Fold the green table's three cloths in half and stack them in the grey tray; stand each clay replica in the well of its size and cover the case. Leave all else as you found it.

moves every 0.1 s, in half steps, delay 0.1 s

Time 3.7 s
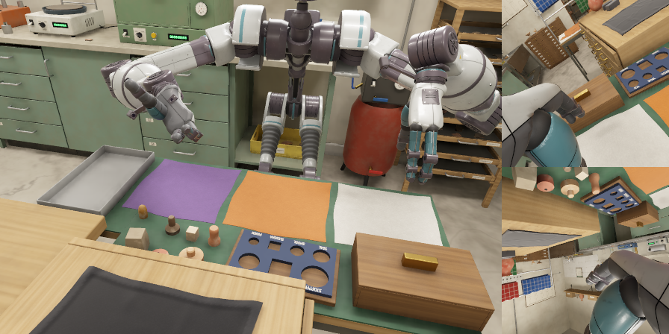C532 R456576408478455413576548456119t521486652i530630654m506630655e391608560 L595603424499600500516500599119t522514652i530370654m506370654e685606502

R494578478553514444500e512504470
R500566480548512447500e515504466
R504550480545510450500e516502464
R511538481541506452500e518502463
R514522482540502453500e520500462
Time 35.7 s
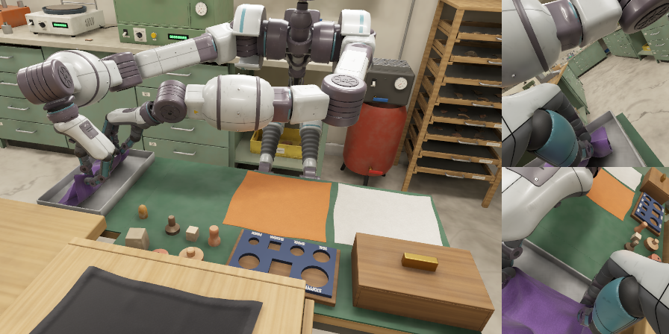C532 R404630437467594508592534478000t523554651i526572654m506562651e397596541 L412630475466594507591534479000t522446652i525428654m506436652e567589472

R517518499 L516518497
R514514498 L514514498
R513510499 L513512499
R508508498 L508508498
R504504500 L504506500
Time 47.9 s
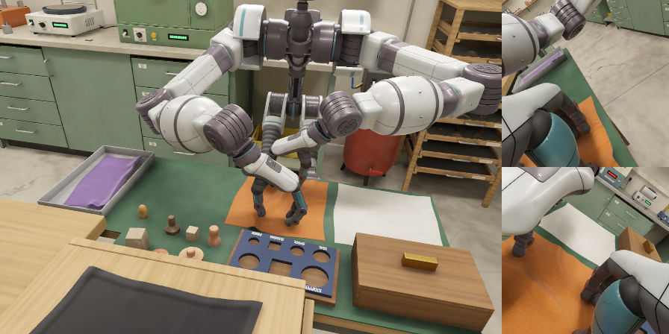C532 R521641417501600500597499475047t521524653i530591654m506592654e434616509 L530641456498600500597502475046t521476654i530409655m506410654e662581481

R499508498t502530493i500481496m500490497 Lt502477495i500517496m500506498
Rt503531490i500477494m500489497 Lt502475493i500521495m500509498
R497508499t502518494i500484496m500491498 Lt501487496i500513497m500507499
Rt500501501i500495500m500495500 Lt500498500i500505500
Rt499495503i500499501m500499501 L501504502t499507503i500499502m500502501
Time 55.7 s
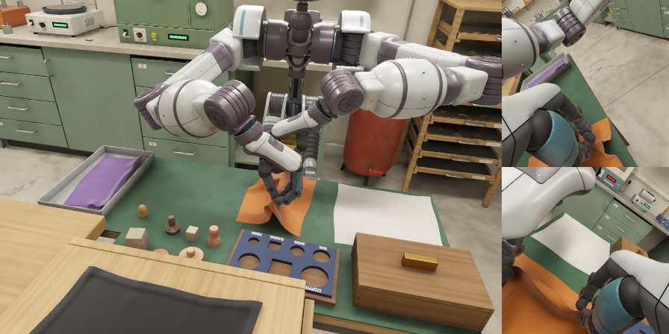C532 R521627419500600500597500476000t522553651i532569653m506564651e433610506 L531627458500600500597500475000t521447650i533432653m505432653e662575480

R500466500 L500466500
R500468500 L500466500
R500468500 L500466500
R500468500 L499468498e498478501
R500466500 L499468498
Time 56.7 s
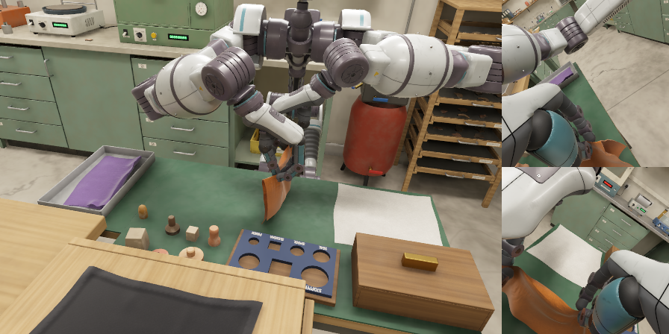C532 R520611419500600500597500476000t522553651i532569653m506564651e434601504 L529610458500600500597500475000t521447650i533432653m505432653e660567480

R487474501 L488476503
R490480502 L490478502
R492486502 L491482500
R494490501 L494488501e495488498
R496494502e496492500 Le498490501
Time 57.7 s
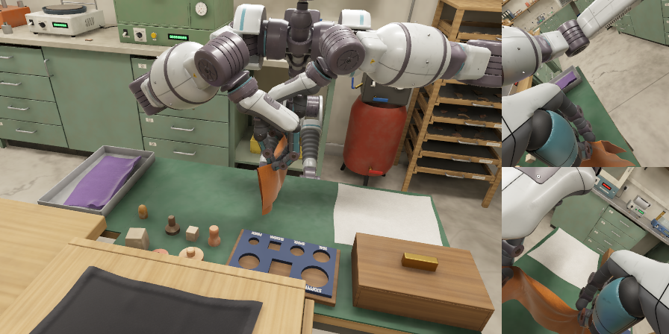C532 R518605420500600500597500476000t522553651i532569653m506564651e433598504 L527605458500600500597500475000t521447650i533432653m505432653e658564479

hold
hold
hold
hold
hold
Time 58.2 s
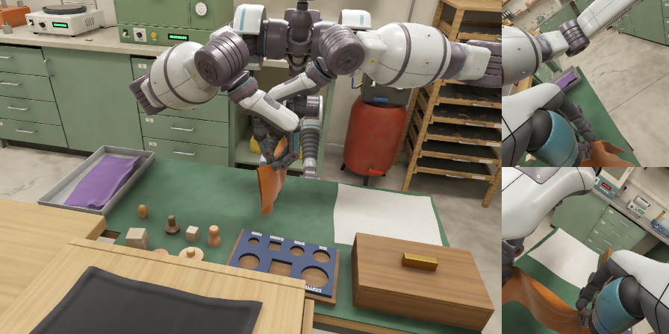C532 R518605420500600500597500476000t522553651i532569653m506564651e433598504 L527605458500600500597500475000t521447650i533432653m505432653e658564479

hold
hold
hold
hold
hold
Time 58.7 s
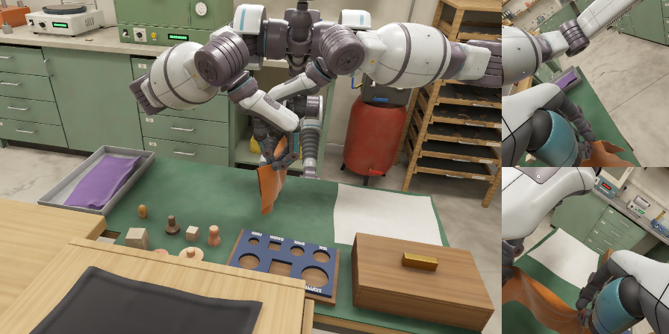C532 R518605420500600500597500476000t522553651i532569653m506564651e433598504 L527605458500600500597500475000t521447650i533432653m505432653e658564479

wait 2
R496498500 L496498502
R490498502 L490498502
R480496505 L480496505
R471496505501500502500 L469496506
R461494505 L460494508
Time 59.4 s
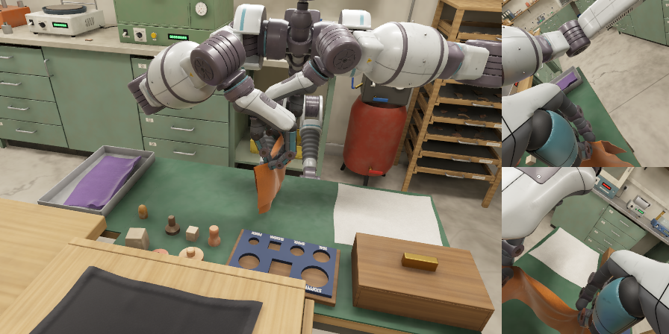C532 R514604421499600500597501476000t522553651i532569653m506564651e431598505 L523604459500600500597500475000t521447650i533432653m505432653e655563478

R453492509 L453494509499500503500e465488486
R445492510 L447492509
R443490509501500502500 L445492510
R441490510 L441492510501498502500
R441494510 L443494509e453490485
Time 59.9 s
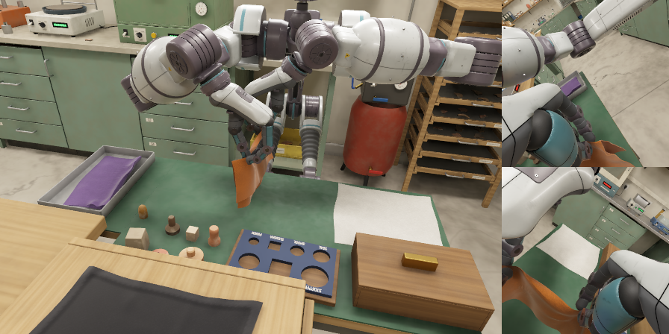C532 R500602423498600501597502476000t522553651i532569653m506564651e424597510 L510602462499600500597501475000t521447650i533432653m505432653e644561473

R443494509 L443494509e451490485
R443492509501500502500 L441494510499500503500e452488487
R441492510 L441494510e452494487
R440496508e472490524 L443496511499500503500e451492490
R442498508501502502500 L443496509e451494490
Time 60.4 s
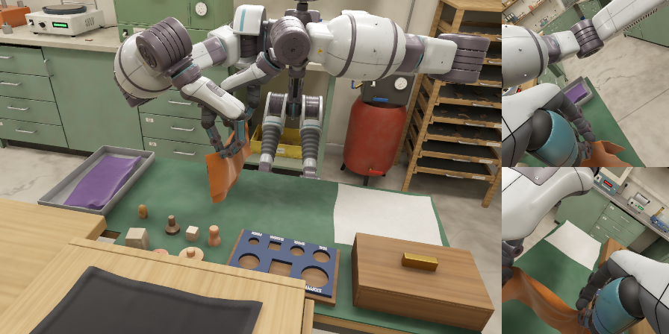C532 R485601426498600501597502476000t522553651i532569653m506564651e417596516 L495601464498600501597502476000t521447650i533432653m505432653e631559470

R441496510 L441496510499500503500e449494491
R442498512501500502500 L441498510e452496492
R441500510 L443500509e450496493
R442500508502500504500 L443498509502500504500e448496493
R442498508502500504500 L443498509500500504500e451500494
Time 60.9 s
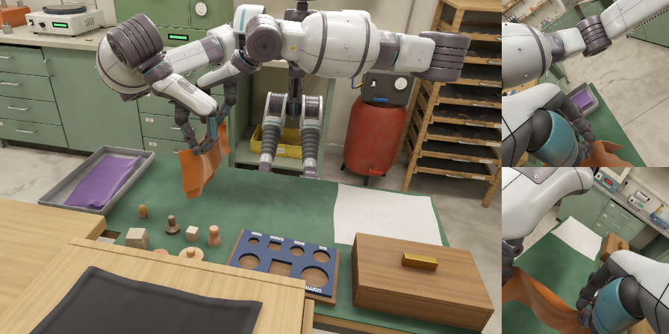C532 R470600428496600501597504475000t522553651i532569653m506564651e411595522 L479600467497600501597504476000t521447650i533432653m505432653e617557468

R443498509502500504500 L441500510500500504500e452498496
R443498509502500504500 L441500510500500504500
R443500509500500504500 L441500510500500504500
R442502508500498504500 L442502508500500504500
R442500508502500504500 L442500508500498504500e453502500
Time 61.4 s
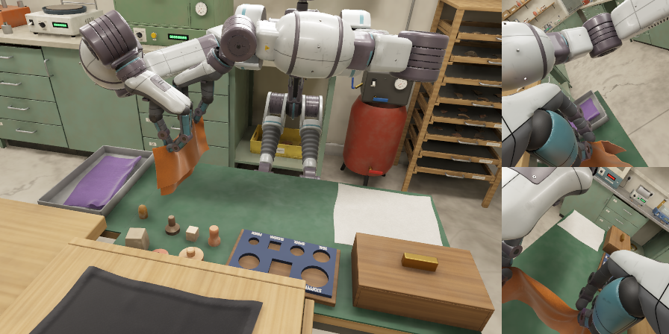C532 R455600431493600502597507476000t522553651i532569653m506564651e406593527 L464600469493600502597507476000t521447650i533432653m505432653e604558467

R442500508502500504500 L442500508500498504500e454498502
R443498509502500504500 L441500510500500504500e453500502
R440498508500500504500 L442500508500500504500e451502503
R442500508503500505500 L442500508500500504500e449502504
R443502507 L440500508500500504500e447506505
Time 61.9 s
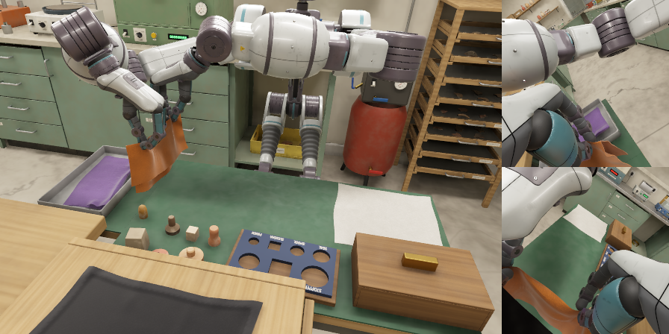C532 R439600433490599503596510476000t522553651i532569653m506564651e403591531 L449600471490599502597510476000t521447650i533432653m505432653e591558468

R443502507502500504500 L441502510500500504500e450508506
R440498508500500504500 L442500508500500504500e451504508
R441498510500500504500 L443500509500500504500e449504509
R443500509501498506500 L443500509500500504500e447506509
R442500508501498506500 L442500508501498506500e451510510
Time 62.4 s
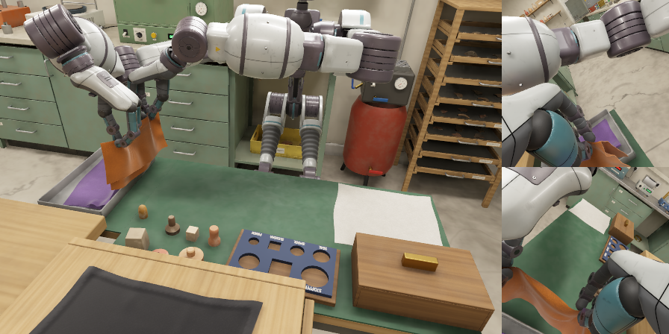C532 R424600435487599504596514476000t522553651i532569653m506564651e401589534 L433600474487599503596513476000t521447650i533432653m505432653e577559470

R442500508502500508500 L441500506502498508500e456514510
R442500508502500508500 L440502508502500508500e452516511
R442502508502500510500 L440502508502500508500e453512513
R441500506502500508500 L440502508500500509500e451510514
R442502508502500508500 L440504508500500509500e454514515
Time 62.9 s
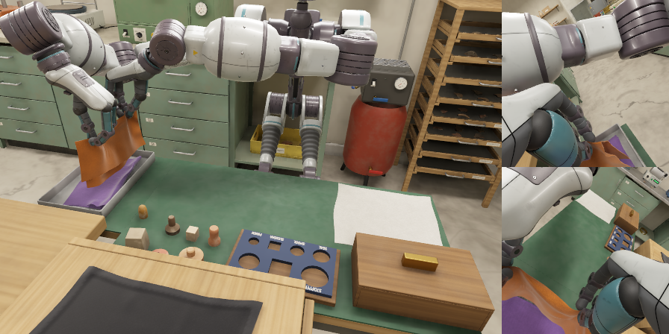C532 R409600437480598505595520477000t522553651i532569654m506564651e399585536 L418600475481598505595520477000t521447650i533432653m505432653e564563473

R443502509502500508500 L441504510502498510500
R444502509502500510500 L443502507502498510500
R446502508502498510500 L446504508500500509500
R450506506502498510500 L448506507500500509500m501509496
R453514504502500510500 L454516506501500511500e468522513
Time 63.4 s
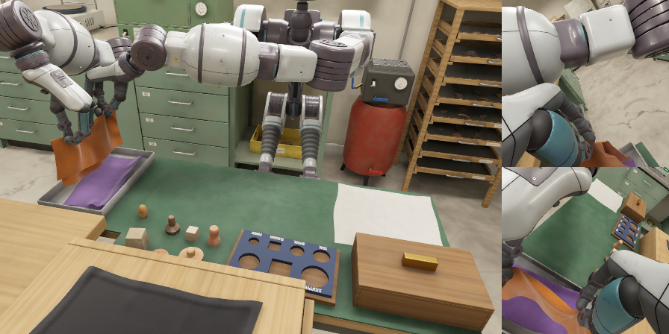C532 R395601439474596506594527478000t522553651i532569654m506564651e398584537 L404601477474597506594526478000t521447650i533432653m505432653e554567476

R460524504502500510500 L461524505502500510500
R469526504502500508500 L469528504502500508500
R475526503501500506500 L475526503501500506500
R484518503501500506500m501495498 L483518501501500506500
R492510502 L490512502
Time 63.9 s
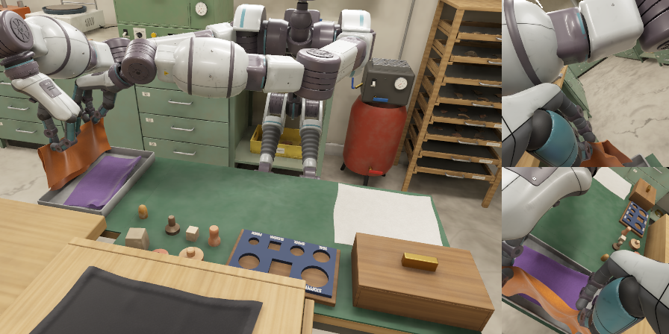C532 R386607440468594508592533478000t522553651i532569654m506565651e398584537 L395607478468594508592533478000t521447651i533432653m506432653e547574479

hold
hold
R500500500t504529486
hold
hold
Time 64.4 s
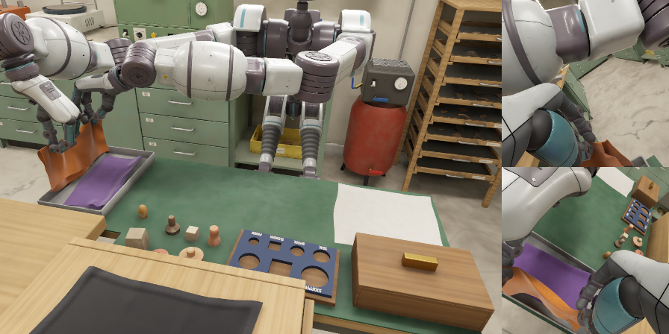C532 R385608440466594508591535479000t522553651i532570654m506565651e398584538 L394608478467594508592534478000t521447651i533432653m506432653e547576480

Ri497478491
hold
Rt504530486
Rm500494498
hold
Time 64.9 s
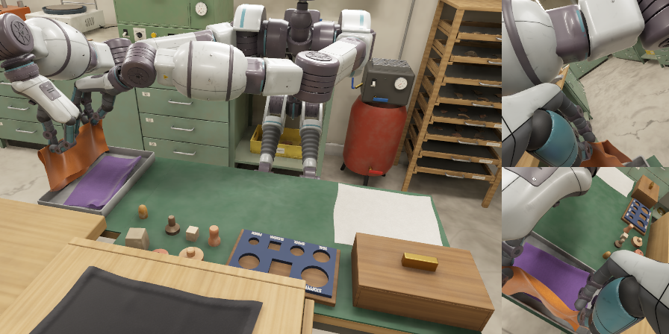C532 R385608440466594508591535479000t522553651i534569654m506565651e398584538 L394608478467594508592534478000t521447651i533432653m506432653e547576480

Ri495478490
Rt504530485m501493497
hold
hold
hold
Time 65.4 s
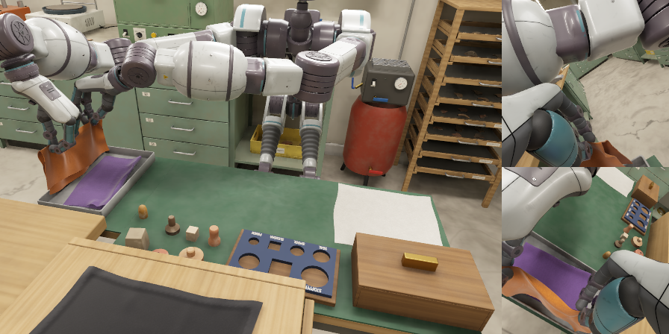C532 R385608440466594508591535479000t521554651i532569654m506564652e398584538 L394608478467594508592534478000t521447651i533432653m506432653e547576480

hold
hold
hold
hold
hold
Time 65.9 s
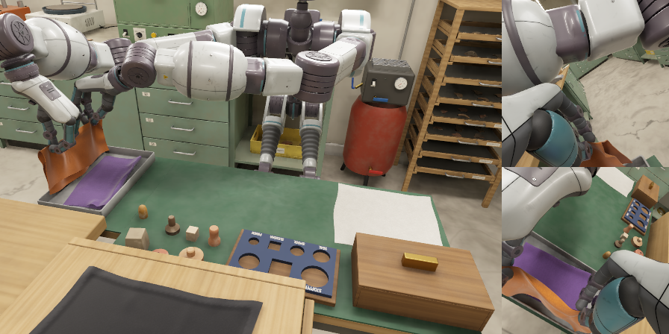C532 R385608440466594508591535479000t521554651i532569654m506564652e398584538 L394608478467594508592534478000t521447651i533432653m506432653e547576480

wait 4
R502500499
R504502498499500498500 L504502500
R510504498 L509502500
R512506497 L514504498499498498500
R515508495501500497500 L516506497
R516510497500500496500 L517508499499500498500
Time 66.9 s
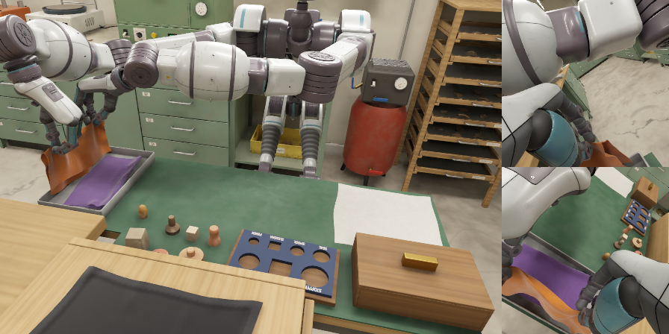C532 R388609439467594508592533479000t521554651i532569654m506564652e398585538 L397609478468594507592533479000t521447651i533432653m506432653e549575478

R516516497e496502506 L516514497498500496500
R514520498497500495500e494506507 L516518497500500496500t505471486
R514522498497500495500 L513522499500500496500
R513524499499500494500 L513524499500500496500
R512524497499500494500 L513526499499500494500e505496497
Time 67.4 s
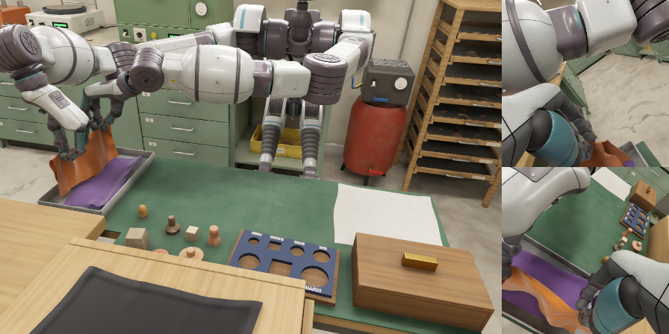C532 R392613439471596507593529478000t521554651i532569654m506564652e397587539 L401613478471595507593530479000t521447651i533432653m506432653e552576477

R512524497 L514524498499500494500
R514524498497500495500 L514522498497500495500
R515522499497500495500 L514522498497500495500
R515522499499500494500 L516522497499502494500
R514522498499500494500 L516522497499502494500
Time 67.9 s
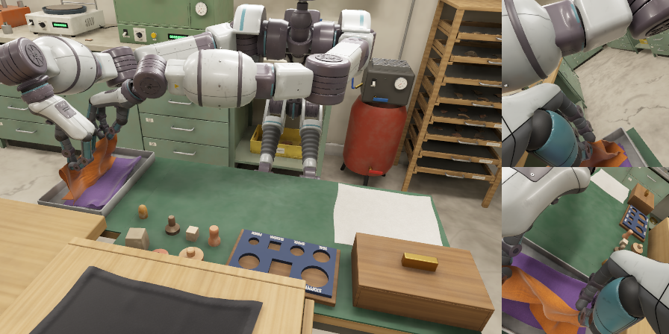C532 R396620438476597506594525478000t521554651i532569654m506564652e397591540 L405620477476597505594525478000t521447651i533432653m506432653e554576476

R516522497 L516520497500500496500
R516522497497500495500 L515520499500500496500
R516520497497502495500 L516520497499500494500
R514520498499502494500 L516520497497500495500
R515522499499500494500 L516520497497500495500e507494497
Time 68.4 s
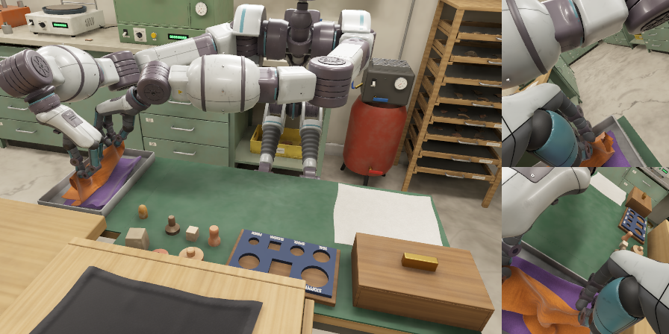C532 R400625437480598505595520477000t521554651i532569654m506564652e397595541 L409625476480598505595520478000t521446651i533432653m506432653e556577475

R517522499499500494500 L518522496499500494500e507494497
R516520497497500493500 L516520497499500494500
R514520498497500493500 L516520497498500492500
R514520498498500492500 L516520497498500492500
R515520499498500492500 L516520497498500492500
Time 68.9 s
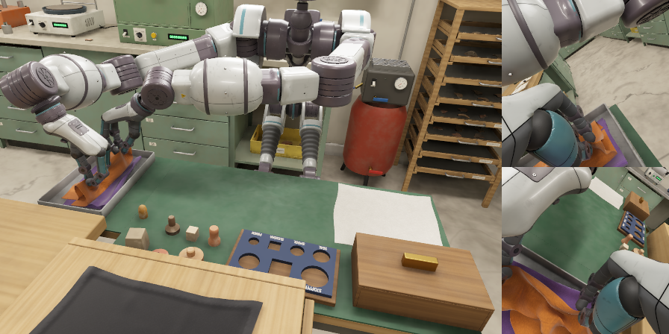C532 R404630437486599503596514477000t521554651i532569654m506564652e397599542 L414630475486599503596514477000t521446651i533432653m506432653e558576474

R517520499499500494500 L514518498499500494500
R514518498499500494500 L514516498497500495500
R512514497 L513514499497502495500
R508512498498500496500 L510512498
R506508499 L506508499501500497500
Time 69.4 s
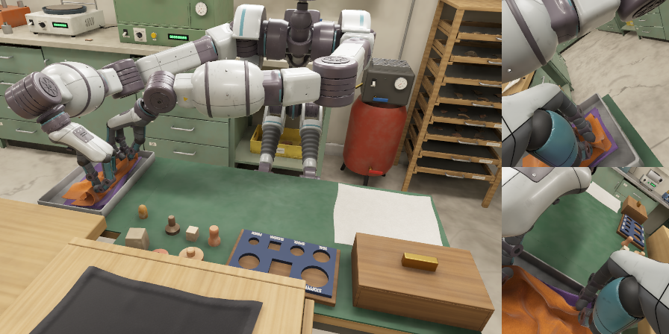C532 R408634436491600503597510477000t521554651i532569654m506564652e397602543 L417635475491600502597510476000t521446651i533432653m506432653e559577474

R504506500499500498500
hold
L500502500
hold
hold
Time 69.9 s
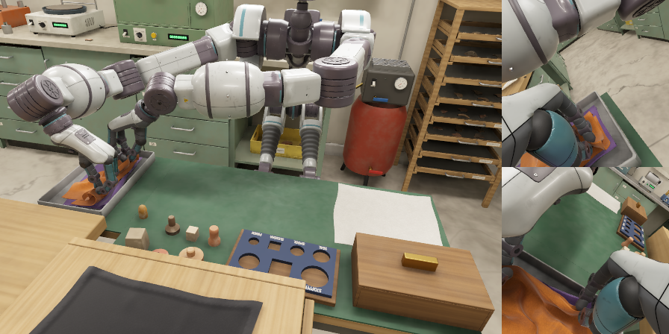C532 R408635436492600502597509477000t521554651i532569654m506564652e397602543 L418635475491600502597509477000t521446651i533432653m506432653e559577474

hold
R498496501 L500496500
R498494501e496490502 L498492501
R496488500501500502500 L496488502500500504500
R492484502 L493484503501500506500e504492498
R489478501502500504500 L492478502501500506500
